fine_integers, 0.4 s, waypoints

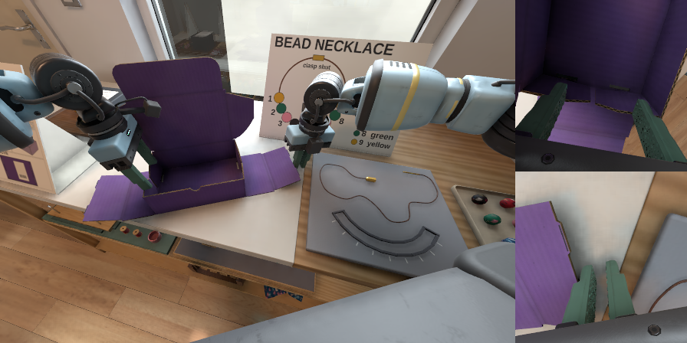R 548 -217 836, -1 8 -100, 1 -100 -8, 13. L 545 171 902, -2 -13 -99, -100 -1 3, 70. Base. Head -13 49. Camera 213 -18 1230, 64 -14 -76, -22 -98 0
54782,-21727,83595,-30587,-205,144,1255,54487,17139,90202,21530,-21355,1089,6978,0,0,0,-2203,8594

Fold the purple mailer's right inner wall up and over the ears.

54880,-20651,84329,-30139,-214,106,1255,54342,17248,89319,21474,-21231,813,6934,13,7,0,-2205,8591
